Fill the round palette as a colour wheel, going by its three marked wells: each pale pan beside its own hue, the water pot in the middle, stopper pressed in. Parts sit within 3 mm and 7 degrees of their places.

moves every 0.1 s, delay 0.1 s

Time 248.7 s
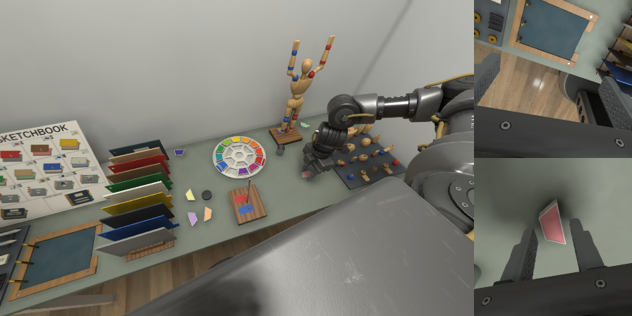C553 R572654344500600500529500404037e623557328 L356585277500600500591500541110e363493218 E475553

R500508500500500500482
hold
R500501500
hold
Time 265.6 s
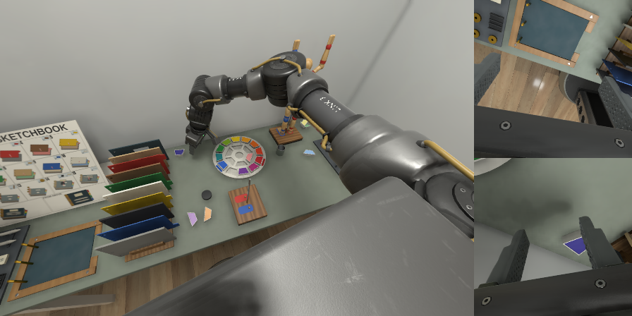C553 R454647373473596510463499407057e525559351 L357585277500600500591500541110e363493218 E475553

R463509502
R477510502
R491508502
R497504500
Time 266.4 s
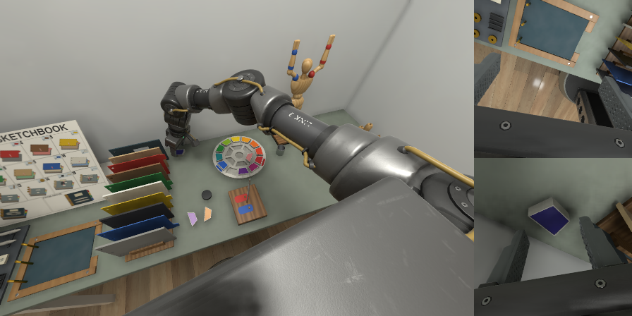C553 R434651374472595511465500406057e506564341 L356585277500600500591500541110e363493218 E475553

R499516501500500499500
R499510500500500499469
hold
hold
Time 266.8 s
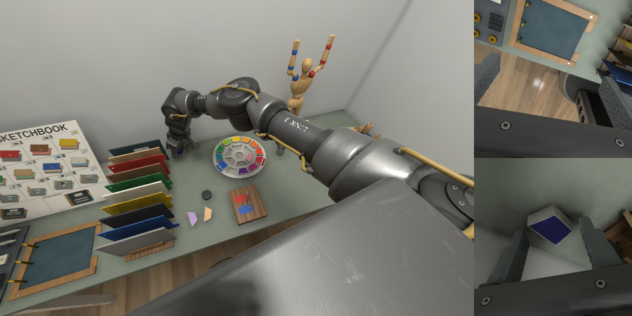C553 R433656374472596511465500406054e503567339 L357585277500600500591500541110e363493218 E475553

hold
hold
hold
R500498500500500500495
R502490499500497500500e505489505
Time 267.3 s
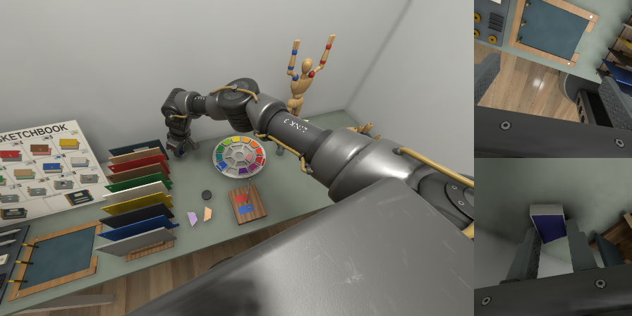C553 R433657374472596510465500406029e503568339 L357585277500600500591500541110e363493218 E475553

R505481498500493501500e513481512
R513478494500480501500
R522482489500467500500
R529486485500455500500
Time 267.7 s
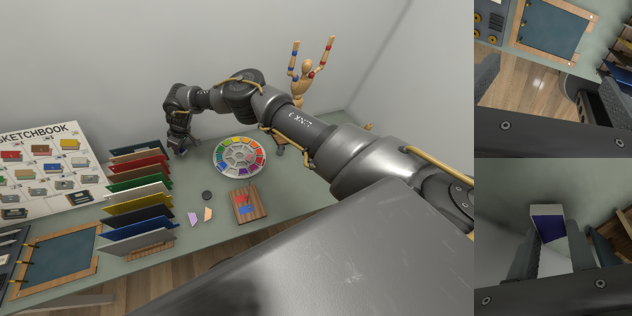C553 R435652373471595508474500403029e507563343 L357586277500600500591500541110e363493218 E475553

R532489483499450500500
R535492482499447500500
R535493481499446500500e512478506
R536494482500447500500e506475502
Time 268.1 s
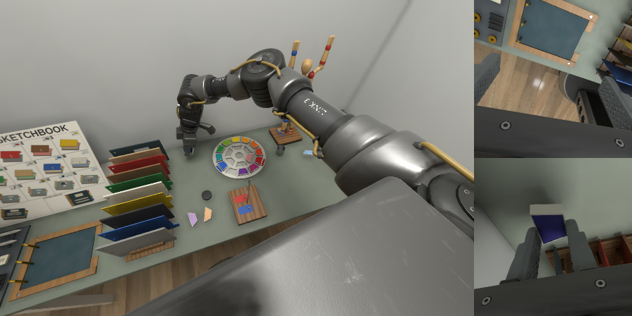C553 R446647367472595489536500407029e518555349 L356586277500600500591500541110e363493218 E475553

R536495483500447499500e499479500
R537497484500448499500e499489500
R537499484500447500500e499494499
R538499485500447500500e499494499
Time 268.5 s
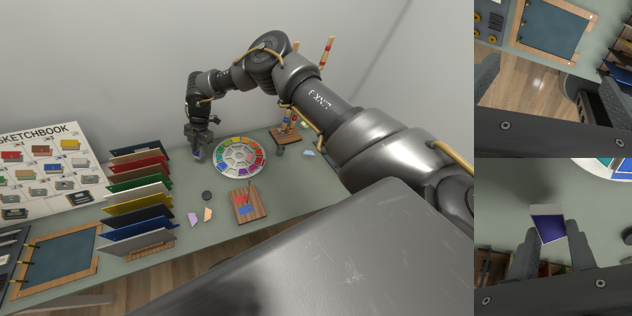C553 R460646360486595474587500451029e519548349 L357586277500600500591500541110e363493218 E475553

R538500486500447500500e498496499
R538502485500446499500e497499499
R537501487500446500500e500499499
R537503488500447499500e501496500 Le500499500
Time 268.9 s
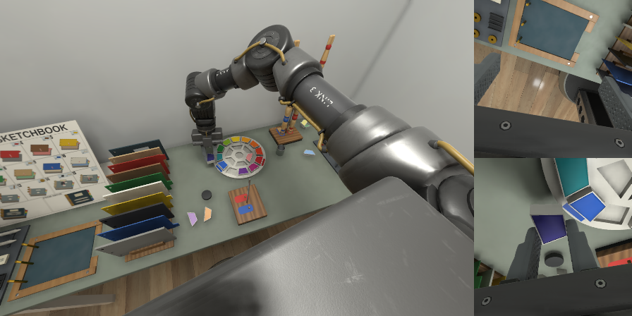C553 R474645355505595471598500519029e519546349 L356585277500600500591500541110e363493218 E475553

R536505489500448500500e504494501
R534506489500451499500e504494501
R529505492500457500500e508498503
R522508493500468500500e504503501
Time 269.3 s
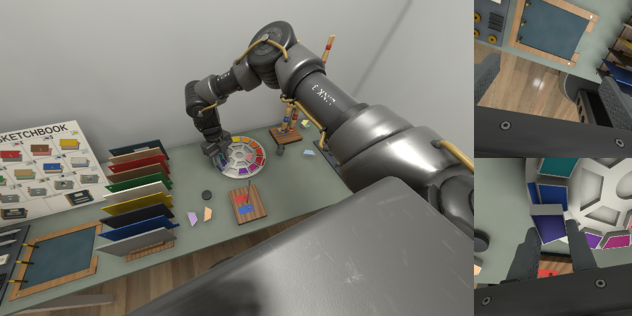C553 R488647350523595481564500577029e521544350 L357585277500600500591500541110e363493218 E475553

R514510496499478500500e502505501
R507507498500489500500
hold
hold
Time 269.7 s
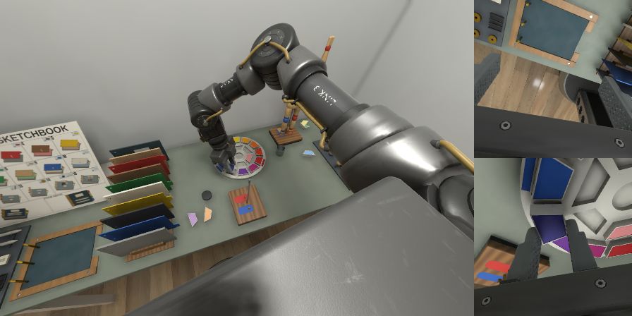C553 R494651348528595489536500593029e522546350 L356586277500600500591500541110e363493218 E475553

hold
R497494499500502500500
R491490498500505500500
R479490495500511500500
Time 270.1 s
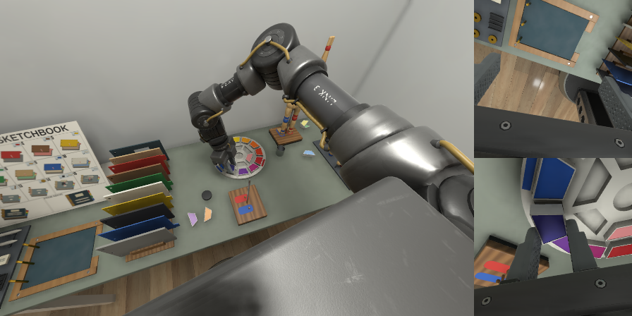C553 R494650348528595489536500593029e522545350 L356586277500600500591500541110e363493218 E475553

R467494491500517500500
R457499488500523500500
R452503487500525500500
R454508488500524500500
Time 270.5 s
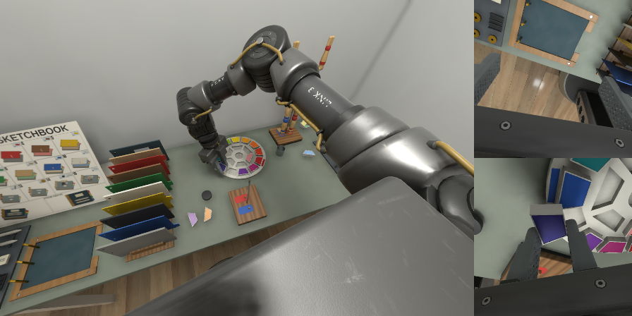C553 R485648346526595485550500587029e516546348 L356586277500600500591500541110e363493218 E475553

R460511489500521500500
R472513492500515500500
R484513495500509501500
R493509499
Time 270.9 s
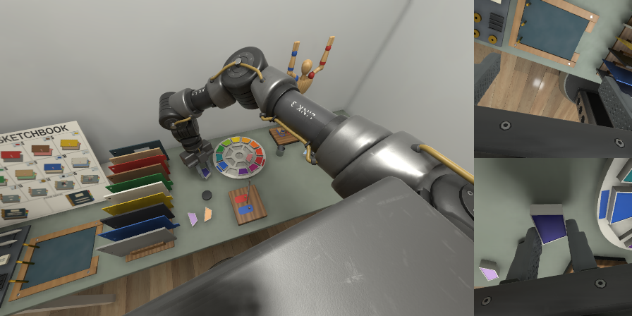C553 R468651341520595477575500566029e505554342 L357586277500600500591500541110e363493218 E475553

hold
R500500500500500500500
hold
hold
hold
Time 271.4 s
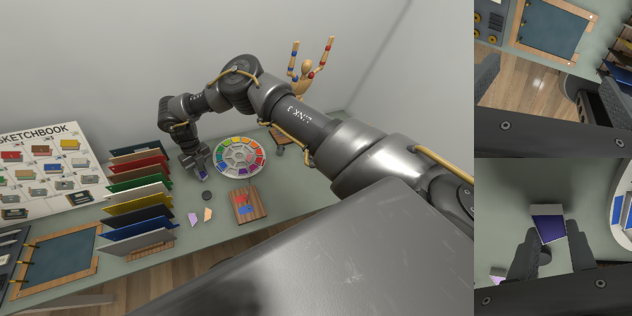C553 R466654341519595477577500563029e504556341 L357586277500600500591500541110e363493218 E475553

R500505500501500500500
R500510500
R501511500
R501508501
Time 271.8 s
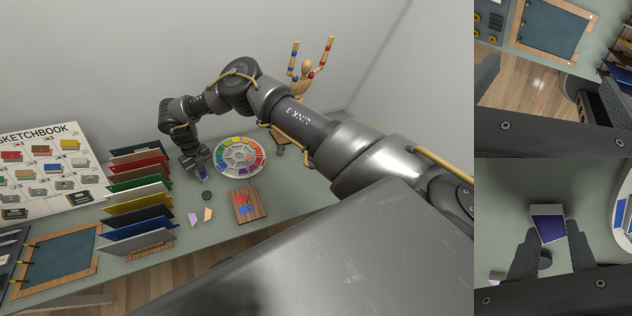C553 R466656341519596477577500563029e504557341 L356586277500600500591500541110e363493218 E475553

R501505500
R500502500
hold
hold
R500501500500500500510
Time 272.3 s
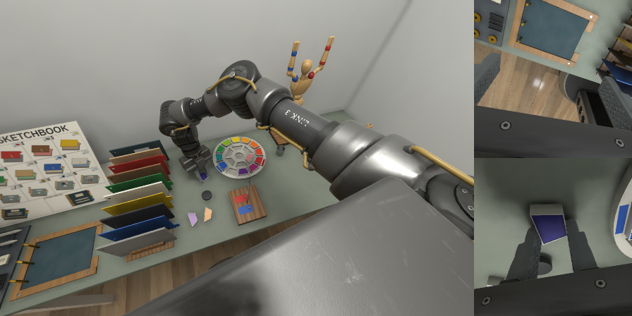C553 R466658341519596477577500563029e503559341 L356586277500600500591500541110e363493218 E475553

hold
hold
hold
R500498500
R500491500
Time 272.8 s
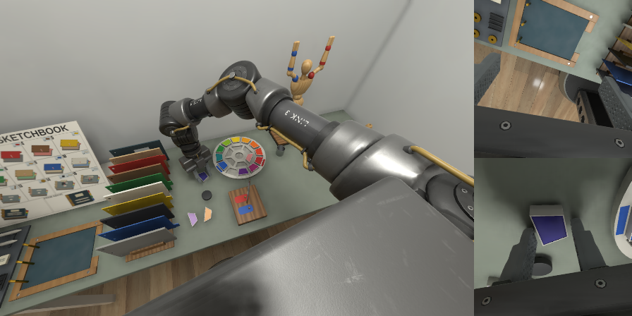C553 R466658341519596477577500564039e504559341 L357586277500600500591500541110e363493218 E475553

R500483500501500501500
R500482501504500503500
R499486502507500506500
R498492503510500509500
